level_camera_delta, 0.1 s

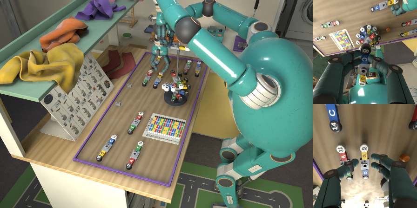R 23 864 1290, 2 99 -10, 96 -5 -27, 29, tips 0 -24 145, 12 22 147, -12 22 146. L 57 607 1119, 19 96 -20, 59 5 80, 12, tips 0 15 145, 12 -14 146, -12 -15 146. Base. Camera 930, 0 66 75, 100 0 0

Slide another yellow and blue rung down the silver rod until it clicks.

R500500499500500500501t500499500i500500500m500501500 L506503505501500500489t500479489i500518493m500518492 B500500500
